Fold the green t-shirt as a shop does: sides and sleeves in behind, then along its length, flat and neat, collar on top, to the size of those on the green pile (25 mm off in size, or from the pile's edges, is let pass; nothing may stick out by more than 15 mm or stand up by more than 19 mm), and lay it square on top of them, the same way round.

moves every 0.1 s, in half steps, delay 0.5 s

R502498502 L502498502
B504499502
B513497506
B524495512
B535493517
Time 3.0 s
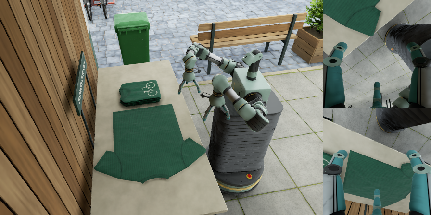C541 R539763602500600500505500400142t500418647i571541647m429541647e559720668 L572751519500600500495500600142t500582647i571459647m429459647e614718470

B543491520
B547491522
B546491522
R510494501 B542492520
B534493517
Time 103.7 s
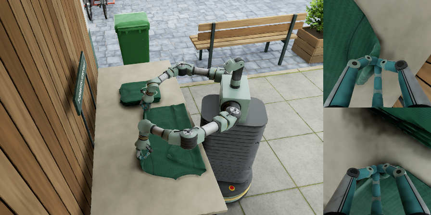C541 R454821616468595494593532517000t500492644i508502644m493501644e532755659 L456812488482596477463472411000t500506642i508500642m493499643e529748468

R514486504500500504500 L528470505501502506500
R519482506499500506500 L539458508503502508500
R523480507 L545454509503502508500
R523480507498500504500 L547452509503502508500
R521482506498500504500 L547454509503500508500
R521482506498500504500 L545454509503500508500
R521482506499500506500 L545454509503500508500
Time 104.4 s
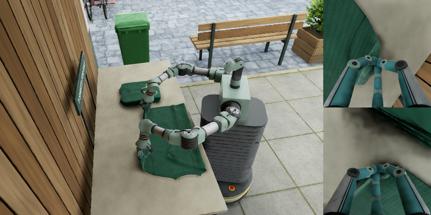C541 R455820616468594494593533517000t500492644i508502644m493501644e532755660 L457810488481595477463471411000t500506642i508500642m493499643e530747466

R523482507 L547454509503502508500
R524482505499500506500 L547454509503502508500
R524482505 L549454510503502508500
R524482505500500504500 L547454509505502511500
R524484505498500504500 L549454510505502511500
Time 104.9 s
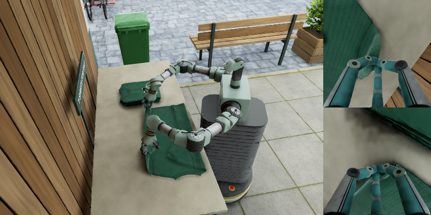C541 R458817617465593493592536517000t500492644i508502644m493501644e534753665 L466802489475595479464471411000t500506642i508500642m493499643e537744459

R523484507499500506500 L547454509505502511500
R524484505 L549456508505502511500
R522484504499500506500 L547458507505502509500
R518488504 L536468506
hold
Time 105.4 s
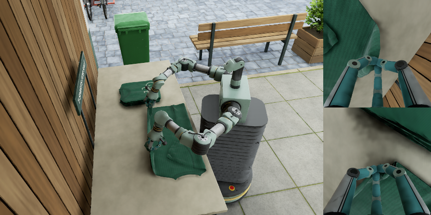C541 R462814618462592493591539517000t500492644i508502644m493501644e536751670 L474794491469593482465471411000t500506642i508500642m493499643e544742453

L508490503502500502500
L504496502
hold
hold
hold
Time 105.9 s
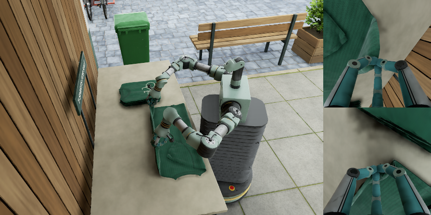C541 R466811619459591493589542517000t500492644i508502644m493501644e539749674 L483786492462592486466472410000t500506642i508500642m493499643e551742449

R502498502 L502496502
R501498506 L497496506 B499500502
R499498510 L491496509498502500500 B498499504
R498498516500502500500 L484496514500504500500e482490514 B496498507
R498496522500504500500 L478496520e476488519 B494498509
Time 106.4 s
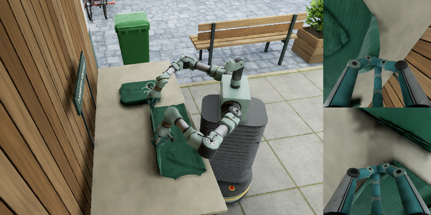C541 R466811619458591493589542517000t500492644i508502644m493501644e539749675 L483785492462591487466472410000t500506642i508500642m493499643e552742448

R495496530500506500500 L471494525500506500500e469486525 B493497512
R492496533500508500500 L462496530500508500500 B492496514
R490498539500508500500 L454496535500508500500 B491496516
R489500545500510500500 L447496540500510502500 B490496518
R488498549500510500500 L443496544500510502500 B489496520
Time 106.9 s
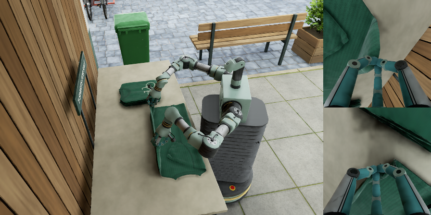C541 R466811618459591492589542518000t500492644i508502644m493501644e539749674 L484785492462591486466472410000t500506642i508500642m493499643e553741449

R486496553500512500500 L438496547500512502500 B488495521
R486496557500512502500 L434496551500512502500 B487495522
R485496559500512502500 L432498553500512500500 B487494523
R483498560500512502500 L429496554500512500500 B487494523
R483498562500512500500 L427498554500512500500 B486494523
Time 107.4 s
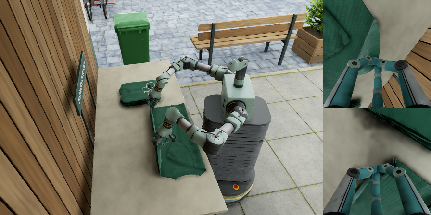C541 R467811617459591492589542518000t500492644i508502644m493501644e540749673 L485785491462591486467472410000t500506642i508500642m493499643e558739451

R483498560500514500500 L427496554500514502500 B486495523
R485496559500512500500 L432498553500514502500 B487495523
R486496557500512500500 L432496551500512502500 B488495522
R484498555500512500500 L432498549500512500500 B488495521
R484498553500512500500 L436496547500510500500 B489495520
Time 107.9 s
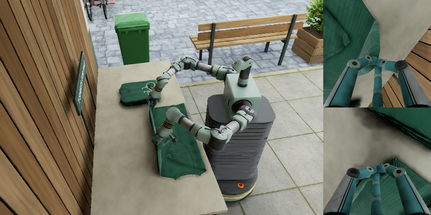C541 R467811617458591492589543518000t500492644i508502644m493501644e541750672 L486785491462591486467472410000t500506642i508500642m493499643e564737457

R486498549500510500500 L443496544500510500500 B490495518
R489496545500510500500 L449496539500510502500 B491496516
R490498539500508500500 L454496535500508502500 B491497514
R492496533500508500500 L463498528500506502500 B493497512
R495496526 L471498523500506502500 B495498509
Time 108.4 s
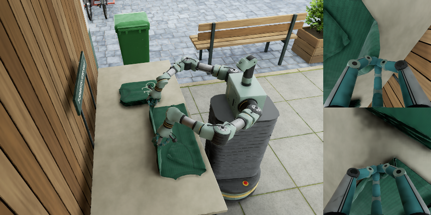C541 R467811617459591492589542518000t500492644i508502644m493501644e542750671 L486785491462591486467472410000t500506642i508500642m493499643e570737465

R496498520500504500500 L476498517 B496499507
R496498514 L483498512 B497499504
L493496505500502500500
hold
hold
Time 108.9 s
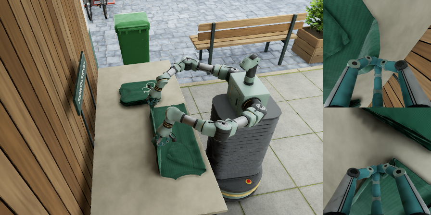C541 R467811618459591492589542518000t500492644i508502644m493501644e542750671 L485785491462591486467472410000t500506642i508500642m493499643e572737472

hold
hold
hold
hold
hold
